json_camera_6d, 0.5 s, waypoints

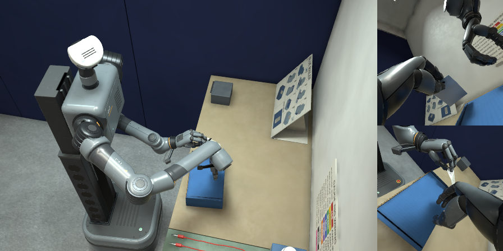R 118 216 1703, 3 75 66, -3 -66 75, 31, tips 17 23 123, 26 70 125, 6 70 125, -15 71 121. L 75 84 1802, 94 19 28, -34 61 71, 0, tips 17 -42 123, 24 -55 124, 6 -53 124, -13 -42 57. Base. Camera 2406, -2 -64 -77
{"right": {"position": [0.118, 0.216, 1.703], "rotation": [-0.999, 0.043, -0.004, -0.032, -0.661, 0.749], "gripper": 0.031, "thumb": [0.017, 0.023, 0.123], "index": [0.026, 0.070, 0.125], "middle": [0.006, 0.070, 0.125], "ring": [-0.015, 0.071, 0.121]}, "left": {"position": [0.075, 0.084, 1.802], "rotation": [0.034, 0.767, -0.640, -0.340, 0.611, 0.714], "gripper": 0.000, "thumb": [0.017, -0.042, 0.123], "index": [0.024, -0.055, 0.124], "middle": [0.006, -0.053, 0.124], "ring": [-0.013, -0.042, 0.057]}, "base": [0.000, 0.000, 0.000]}

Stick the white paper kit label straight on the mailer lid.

{"right": {"position": [0.118, 0.216, 1.703], "rotation": [-0.999, 0.043, -0.004, -0.032, -0.661, 0.750], "gripper": 0.031, "thumb": [0.017, 0.022, 0.123], "index": [0.026, 0.070, 0.125], "middle": [0.006, 0.071, 0.125], "ring": [-0.015, 0.071, 0.121]}, "left": {"position": [0.072, 0.127, 1.764], "rotation": [0.054, 0.766, -0.641, -0.343, 0.617, 0.708], "gripper": 0.000, "thumb": [0.019, -0.056, 0.118], "index": [0.023, -0.047, 0.122], "middle": [0.006, -0.046, 0.121], "ring": [-0.013, -0.042, 0.057]}, "base": [0.000, 0.000, 0.000]}
